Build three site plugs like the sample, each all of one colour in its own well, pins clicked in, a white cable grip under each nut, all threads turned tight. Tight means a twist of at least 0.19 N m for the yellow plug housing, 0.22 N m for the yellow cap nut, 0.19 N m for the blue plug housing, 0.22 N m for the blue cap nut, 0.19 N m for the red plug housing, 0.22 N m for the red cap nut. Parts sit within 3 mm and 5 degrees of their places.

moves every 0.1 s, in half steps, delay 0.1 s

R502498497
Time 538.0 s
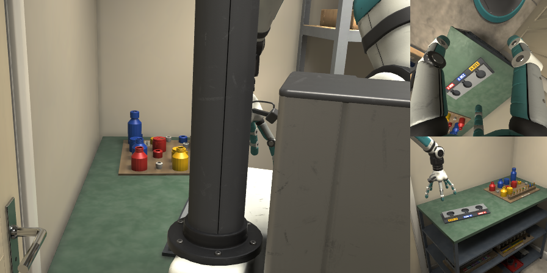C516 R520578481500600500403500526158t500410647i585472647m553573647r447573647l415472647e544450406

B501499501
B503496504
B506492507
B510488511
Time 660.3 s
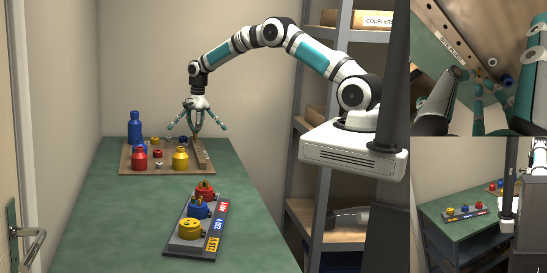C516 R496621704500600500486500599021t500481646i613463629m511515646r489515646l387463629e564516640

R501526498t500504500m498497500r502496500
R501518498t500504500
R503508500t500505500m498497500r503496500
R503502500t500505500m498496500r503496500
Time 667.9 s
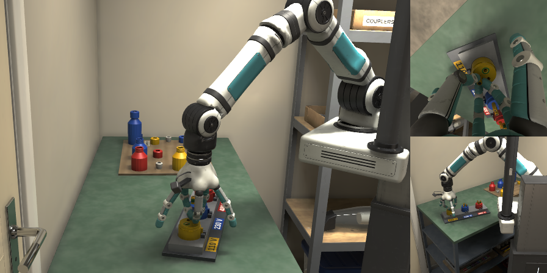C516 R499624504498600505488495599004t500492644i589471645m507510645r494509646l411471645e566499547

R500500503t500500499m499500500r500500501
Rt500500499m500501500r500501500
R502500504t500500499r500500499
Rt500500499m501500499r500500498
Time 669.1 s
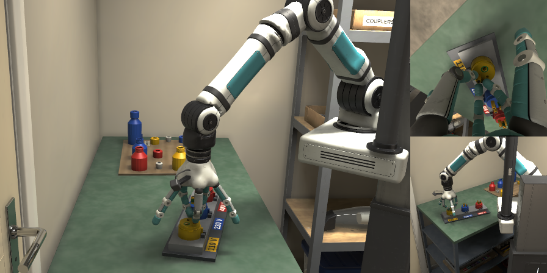C516 R499622505499600505488495599017t500484646i598468640m510514646r490514646l401468640e567498548

R501418551500508500500t500498500i511496491r499501500l490497492
R498426584499510502500t500498500i509497493m501501500l493498495
R498450610499510502500
R496472623500512500500
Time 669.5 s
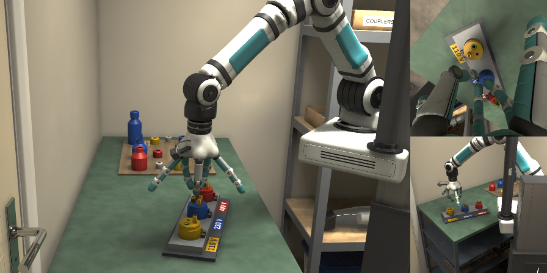C516 R499607518498600504494496600020t500482646i611464631m510515646r489515646l388464630e573488556

R495488628501512498500i501500499l499500499
R495500630500510500500
R495504630500510500500
R498504630500512500500
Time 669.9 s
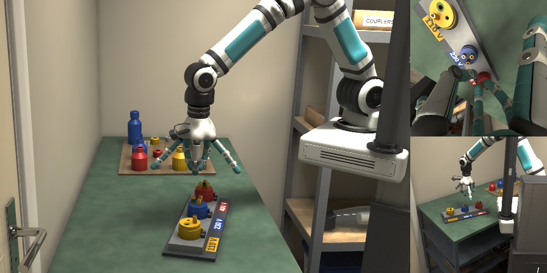C516 R498606545499600503502497600021t500482646i611464631m511515646r489515646l387464629e576482569

R497506629500512500500
R497506629500512500500
R497506629502512501500
R497506629502512501500
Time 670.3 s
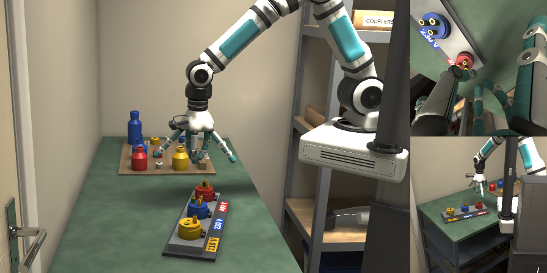C516 R497607573499600503511498599021t500482646i611464631m511515646r489515646l387464629e577480579

R498506627500512500500
R497504629500512500500
R497504629502512501500
R497506629502512501500
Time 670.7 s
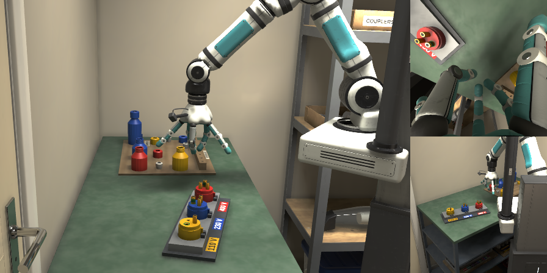C516 R496609600499600502519498598021t500482646i611464631m511515646r489515646l387464629e576480590

R497506629500512500500
R497506629500512500500
R497504629502512501500
R498504627502512501500
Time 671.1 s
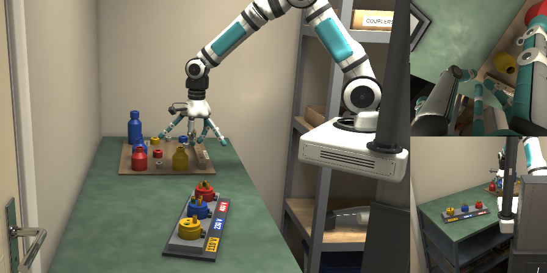C516 R496610628499600502528499596021t500482646i611464631m511515646r489515646l387464629e573484601

R498506627500512500500
R497506629500512500500
R497506629502512501500
R497504629502512501500
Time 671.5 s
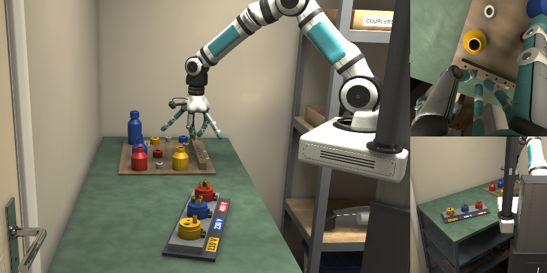C516 R495612655500600501537499593021t500482646i611464631m511515646r489515646l387464629e569490613

R497504629500510500500
R497506629500510500500
R497506629502510501500
R498506627502510501500
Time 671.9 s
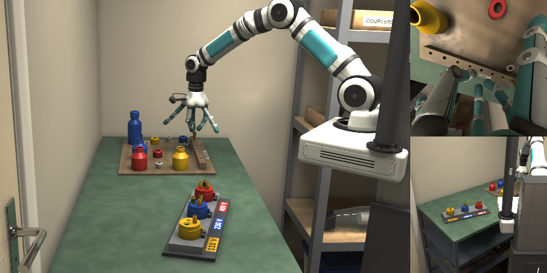C516 R494613682500600501544500590021t500482646i611464631m511515646r489515646l387464629e566500626

R499508626500510500500
R497510619500510500500
R496512610502510501500
R496516593502508501500
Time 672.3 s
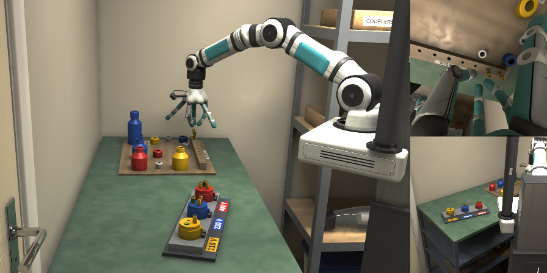C516 R493615709500600500550500586021t500482646i611464631m511515646r489515646l387464629e564517640

R499518577
R498518552502502501500
R500516526
R501510508
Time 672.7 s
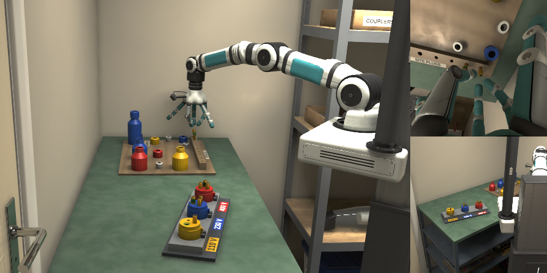C516 R493620723500600500553500585021t500482646i611464631m511515646r489515646l387464629e562538649

hold
hold
hold
hold
hold
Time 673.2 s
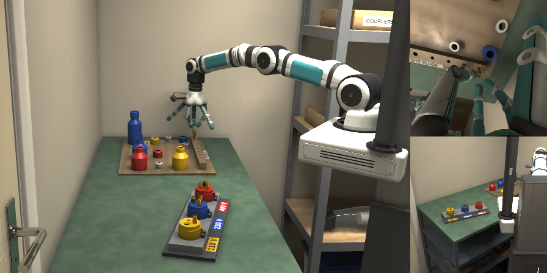C516 R493621724500600501553500585021t500482646i611464631m511515646r489515646l387464629e562540650

hold
hold
R502498497
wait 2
R504498498
hold
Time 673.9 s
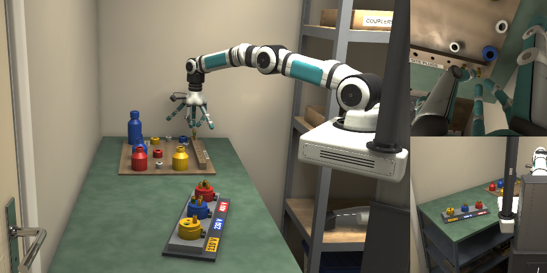C516 R493621724500600501553500585021t500482646i611464631m511515646r489515646l387464629e562540650

R504508498
R504520498r500499500
R504524498t500504500m498497500r502497500
R504520498r503496500
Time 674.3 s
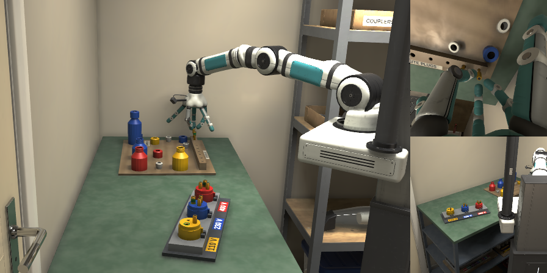C516 R493624723500600500553500585021t500482646i611464631m511515646r489515646l387464629e562541650

R504510498t500504500m498496500r503496500
Rt500504500m497496500r503496500
R501498498t500504500m497496500r503496500
Rt500504500m497496500r503496500
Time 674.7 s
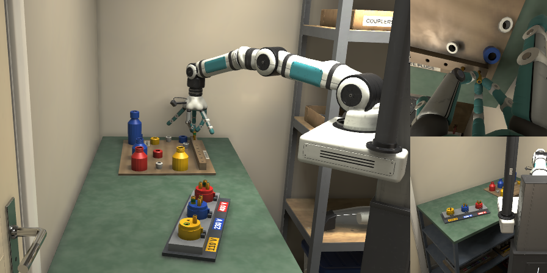C516 R493626723500600501553500585010t500487646i611464631m508511647r492510647l387464629e562542650

Rt500499500m499500500r503495500
Rt500511493i501500499m493491493r507491493l502500502
Rt500526481i498500501m486480483r514481482l505501505
Rt500532474i495501504m483476478r517477476l506502505
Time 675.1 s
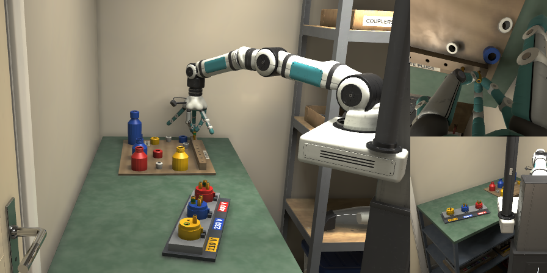C516 R493626723500600501553500585006t500488646i610464632m507509646r494507647l388463629e562542650

R504496498t500526480i494502505m486480483r514481482l506502505
R504484498i495502504l506502505
R503468500i497501502l506502505
R502446497l506502505
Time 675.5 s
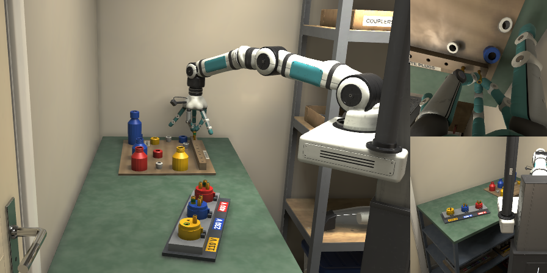C516 R493625723500600501553500585004t500490645i601467639m507509646r495507646l395466636e562541650

R502428494l506502504
R504420472i501500499l503501502
R505422448
R503428427t500527479i503499498m485478481r514479481l503501502
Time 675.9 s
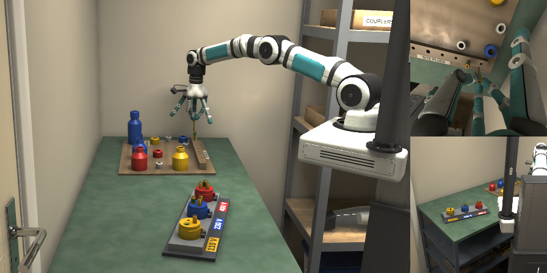C516 R493610720499600501553500585004t500490645i596469642m507509646r495507646l401468640e563531648

R504448407
R503466391
R505480380t500527478m485478480r515479480
R505488375t500530474m483475477r517476477
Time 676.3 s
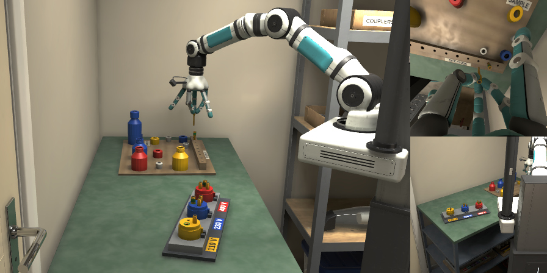C516 R493600700499600501553499585004t500490645i598468642m507509646r495507646l404469642e566508636

R507494374t500533470m481473473r518474473
R507498374r519474473
R505500375
R505500375
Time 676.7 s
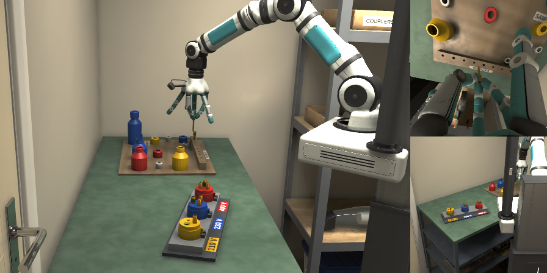C516 R494600673499600501553499585004t500490645i598468641m506509646r495507646l404469642e570494622

R505498375
R507498374
R505500375
R505500375
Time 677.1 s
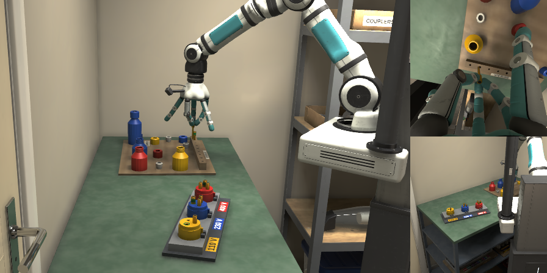C516 R494600646500600501553499585004t500490645i598468641m506509646r495508646l404469642e573486610

R505500375
R505498375
R505498375m481472472r518473472
R507498376
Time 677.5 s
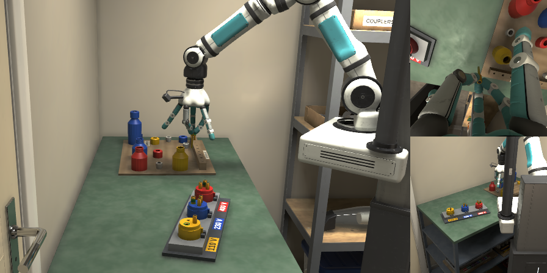C516 R494600619500600501553499585004t500490645i598468641m506509646r495507646l404469642e576481599

R507500376
R505500375
R505500375
R505498375
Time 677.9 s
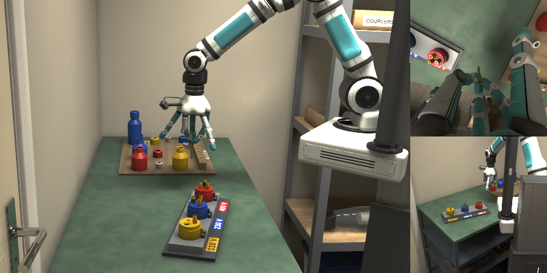C516 R494601592500600501553499585004t500490645i598468641m506509646r495507646l404469642e578479589

R505498375
R505498375
R505498375
R507500376
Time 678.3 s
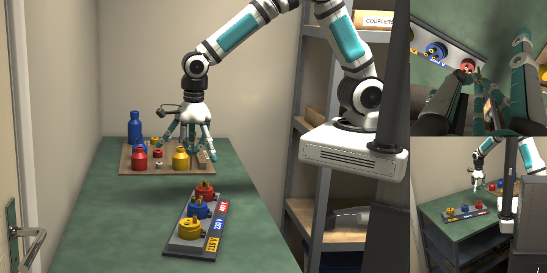C516 R494601565500600501553499585004t500490645i598468641m506509646r495507646l404469642e578479580

R507500376
R505500375
R505500375
R506504378
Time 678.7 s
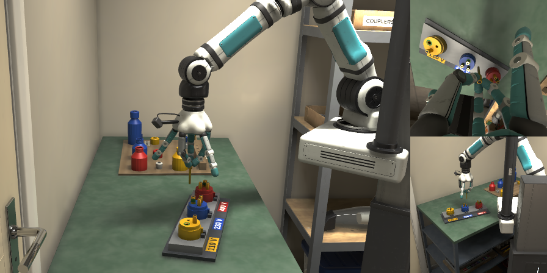C516 R495601538500600501553499585004t500490645i598468641m506509646r495507646l404469642e575482570

R505510382
R505518392
R505526415
R504530442
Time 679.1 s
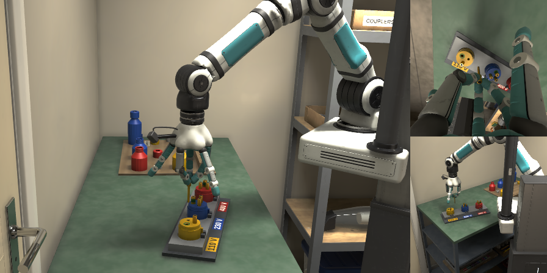C516 R495605514500600501553499585004t500490645i598468641m506509646r495507646l404469642e572488558

R503526470t501532471m482471471
R501518488
R502508497
hold
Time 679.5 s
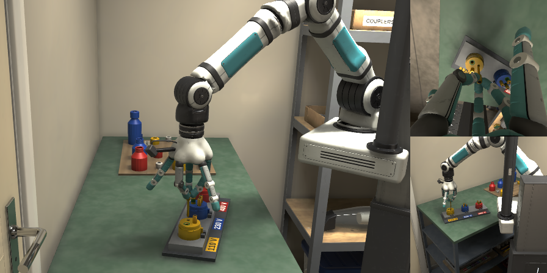C516 R495610508500600501553499585004t500490645i598468641m507509646r495507646l404469642e569493553

hold
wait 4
R502498504
hold
hold
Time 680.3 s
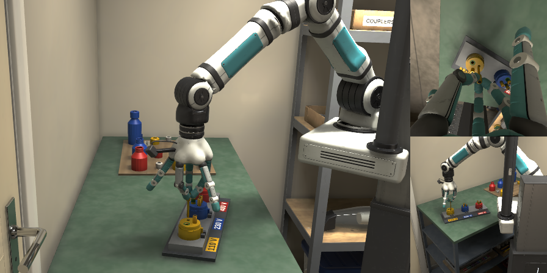C516 R495610508500600501553500585004t500490645i598468641m507509646r495507646l404469642e569493553

hold
R504502501503500500500
R504508501506500499500
R503516500504500501500
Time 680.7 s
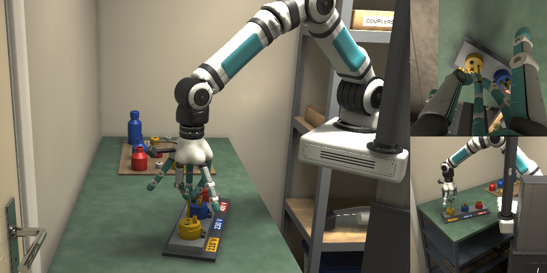C516 R495611508500600502553498585004t500490645i598468641m507509646r495507646l404469642e569493553

R502520501t501532472
R503526502
R503528502
R502530501
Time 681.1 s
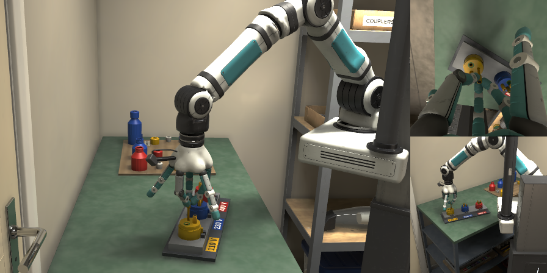C516 R495616508500600503553497585004t500490645i598468641m507509646r495507646l404469642e567495552

R502532501
R503536502
R503538502
R503542502t500533470m480474473r519474473
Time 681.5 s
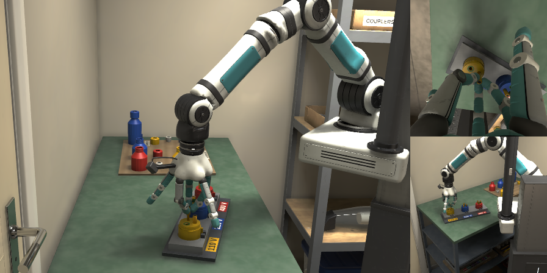C516 R495621508499600503553498585003t500490645i598468641m507508645r495507645l404469642e566497550

R502532501
hold
R503518502
hold
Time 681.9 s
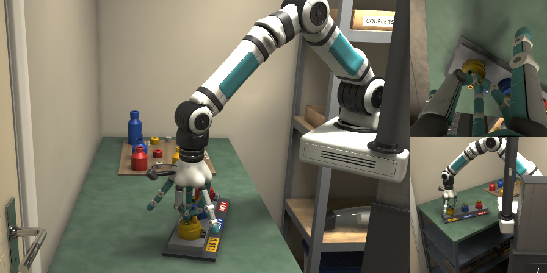C516 R495624508499600503553498585004t500491644i598468641m506509645r495508645l404469642e564499549

hold
R503508502t500518487i501500499m489485488r511485488
R503498502t500499500i501500500m500499500r500499500
R502498504m500501500r499500500
hold
Rt500500499m500500499r500500499
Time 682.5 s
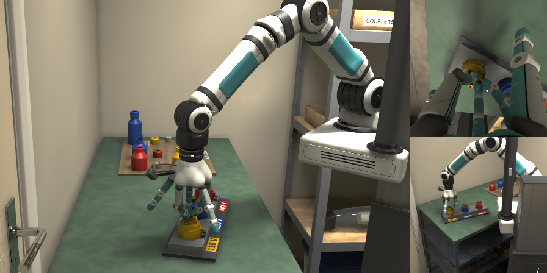C516 R495624508500600504553497585007t500489645i597469642m507511646r494509646l404469642e564499550

Ri499500501m501500499r500501499
Rt500498499i500500501m502502499r499502499
Rt500498500i499500501r499503500
Rt500498500i499500500m501502500r499502500
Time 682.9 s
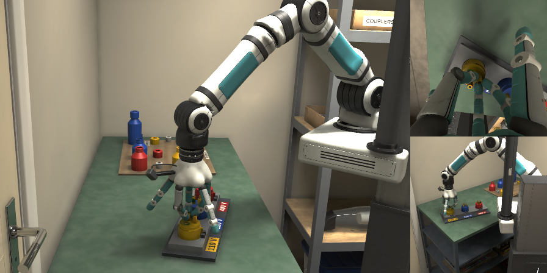C516 R495624508500600503553497585011t500487644i598468641m508512645r493510645l404469642e564499550

Ri500499500m500501501
R502494501t500499501i508497494m501501501r498502500l492497494
R502480501t500498502i510497493r498502501l488496491
R502464507t500497502i510497492r498502501l487496490
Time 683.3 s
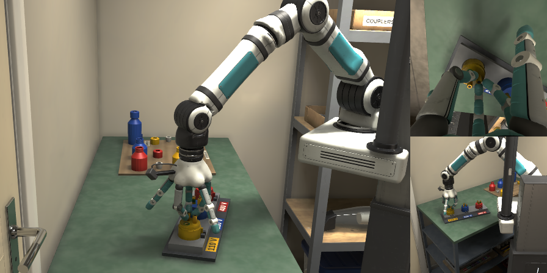C516 R495623508500600503553497585015t500485645i601467639m509514646r491512646l401468640e564499550

R504442531500498500500i506498495m501501501l490497492
R502428562t500498501i504499497r499502501l494498495
R501438594500496500500i504499497l497499497
R499462616500494500500t500499500m501501500r499501500
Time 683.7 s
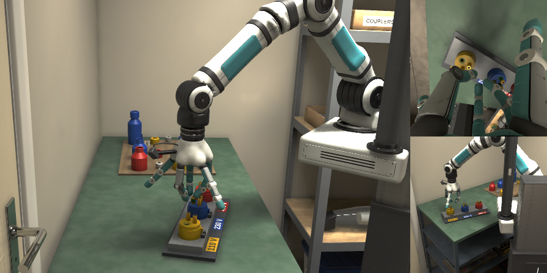C516 R495611517499600503552498585019t500482647i608465634m510514647r490514647l388464630e569492555

R499482626500494500500i504499496l499500499
R498492627501494498500l497499497
R499500628501496498500
R499504628500496500500
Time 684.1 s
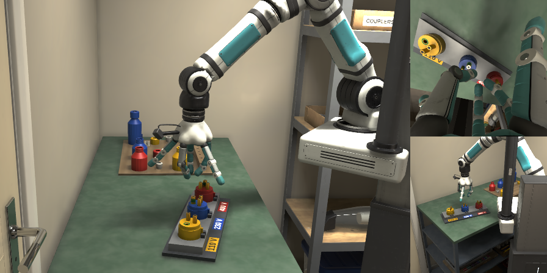C516 R495608543500600503548498588021t500482647i609465633m511515647r489515646l390464631e573485568

R499504628500494500500
R501504627500494500500
R502504628500496500500
R499504628500496500500
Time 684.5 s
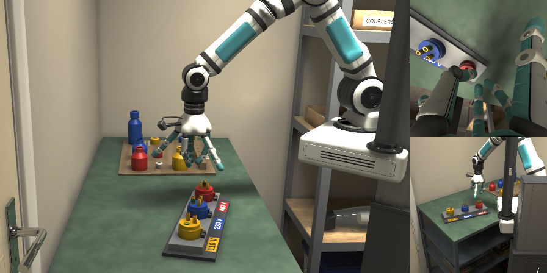C516 R495609571500600502545499589021t500482646i609465633m511515647r489515646l389464631e574482579

R499504628503494500500
R499504628503494500500
R501504627500494500500
R501504627500494500500
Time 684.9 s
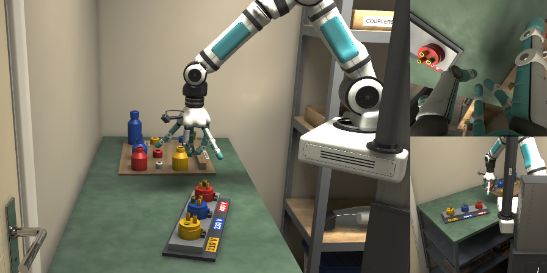C516 R495610598500600502541499591021t500482646i609465633m511515647r489515646l389464631e573482589

R499504628502494501500
R499504628502494501500
R502504628500494500500
R501502627500496500500
